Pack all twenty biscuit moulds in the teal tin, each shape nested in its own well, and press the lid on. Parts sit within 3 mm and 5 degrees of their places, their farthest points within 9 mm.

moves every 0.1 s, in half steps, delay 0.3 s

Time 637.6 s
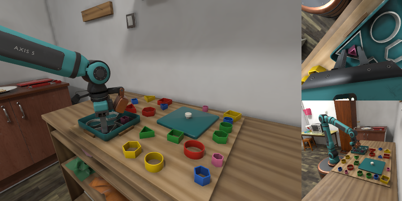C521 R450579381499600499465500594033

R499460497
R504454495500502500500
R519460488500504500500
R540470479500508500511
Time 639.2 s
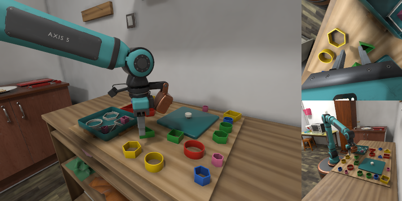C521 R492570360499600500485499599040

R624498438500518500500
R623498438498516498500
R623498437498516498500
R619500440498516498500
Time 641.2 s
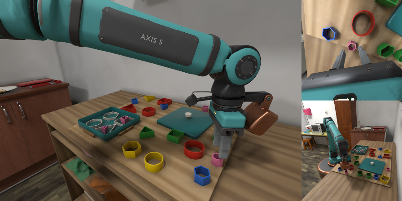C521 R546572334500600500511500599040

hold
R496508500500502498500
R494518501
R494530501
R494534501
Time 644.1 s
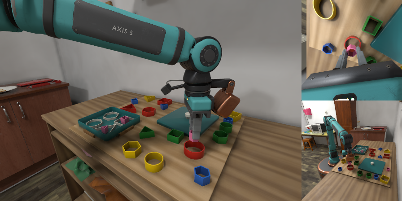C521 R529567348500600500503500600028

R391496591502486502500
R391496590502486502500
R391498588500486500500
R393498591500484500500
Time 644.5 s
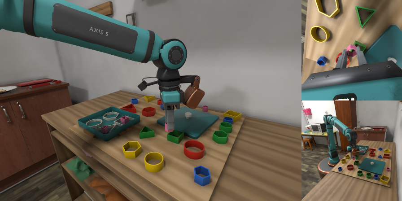C521 R512567363501600499495501600028

R393498590500486500500
R393498590502486500500
R392498590502486500500
R393496589502486500500
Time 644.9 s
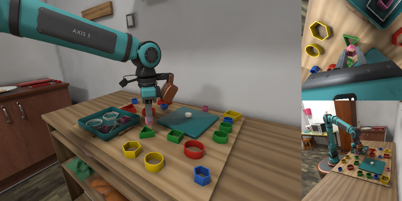C521 R494566378500600499487501599028

R393498589502486502500
R394498589502486502500
R394500590502486500500
R396502588500486500500
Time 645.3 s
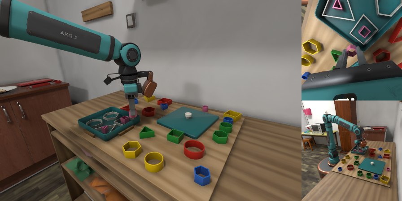C521 R477566393501600499478501598028

R404506581500486500500
R418510569501486503500
R441514550501488503500
R461514533
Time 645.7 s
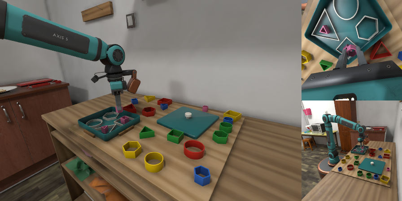C521 R460567407501600499470501596028

R478512518
hold
R495502502
hold
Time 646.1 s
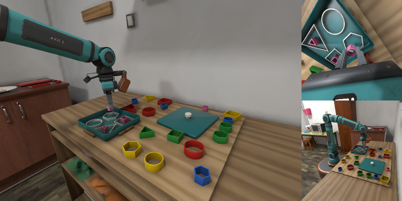C521 R448569417500600499464501593028

hold
R501498498
hold
hold
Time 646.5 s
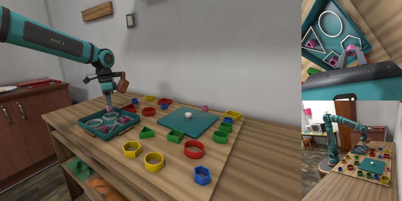C521 R447570418500600499464500593028

hold
hold
R501498498
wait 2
R501502496
R501508496
R500514496
R499520497503500499500
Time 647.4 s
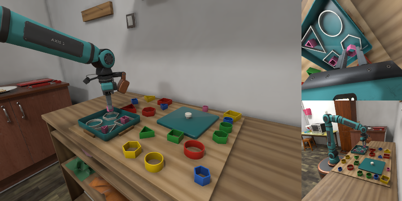C521 R447570418500600499464500593028

R499522497
R499524497
R499524497
R500524500
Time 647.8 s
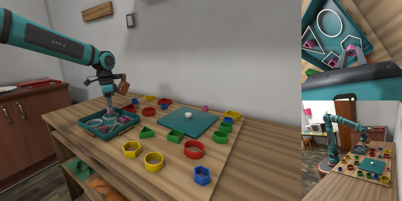C521 R448573418500600500464500593028

R498520499
R498516499
hold
hold
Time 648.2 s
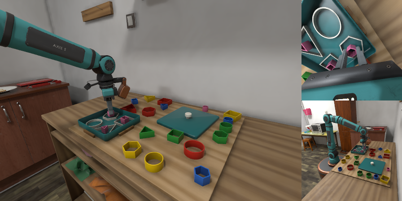C521 R448577418500600500464500593028

hold
R501498498500500500510
R501498498500500500505
hold
hold
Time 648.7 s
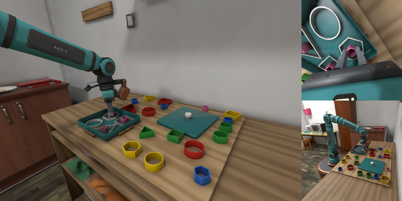C521 R447579418500600500464500593028

hold
R498488499
R501474498
R507460498500502500500
R522452500500506500500
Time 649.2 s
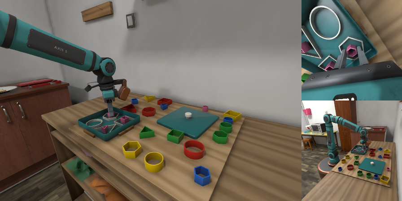C521 R448579418500600500464500593033

R544458502500514500500
R571470503502520501507
R598484505502526501500
R618494506502528501500
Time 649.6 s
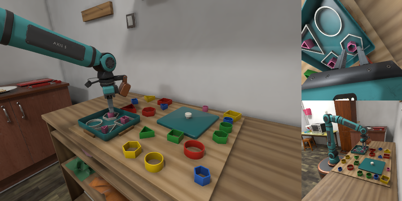C521 R449573418500600500465500594033

R629496507501528498500
R634498507500528498500
R635498506500528498500
R637498507502528500500
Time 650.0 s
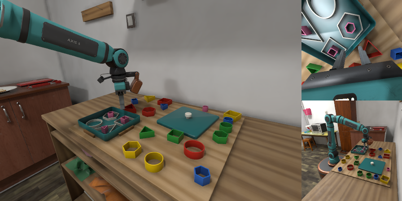C521 R465571419500600501479499598040

R636498507502528500500
R636498507502528498500
R636498508502528498500
R636498506502528498500
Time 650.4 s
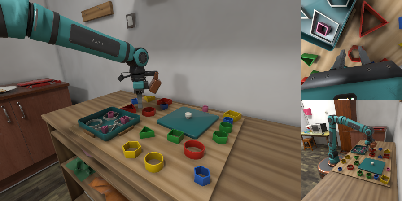C521 R488570420500600502495498600040

R637498507502528500500
R635498507500528500500
R636498508500528498500
R634498509502528498500
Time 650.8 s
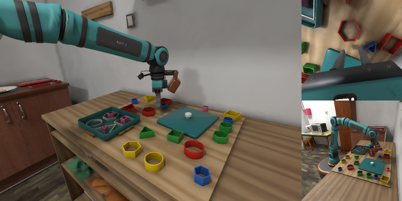C521 R511571422500600503511497599040

R635498508502530498500
R634498508502530499500
R634500507502528499500
R632502508502528499500
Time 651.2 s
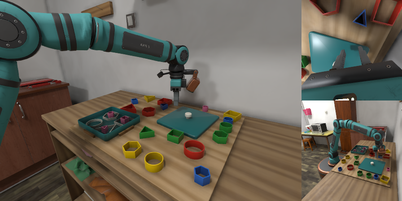C521 R533571423501600503527497596040

R619502506502528499500
R601502505502526499500
R574502505501520497500
R549502503501514497500
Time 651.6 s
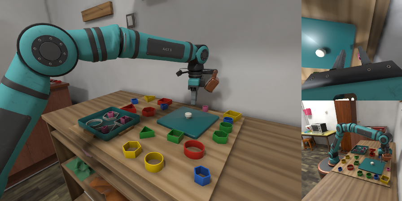C521 R556571425501600504543496590040

R524502502
R510500501500504500500
R501500502
hold
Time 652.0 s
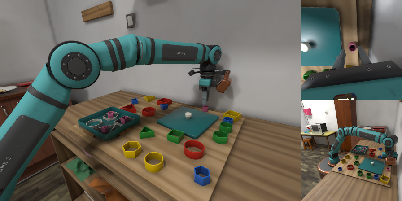C521 R569572425502600504553495585040

hold
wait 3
R496496500
hold
hold
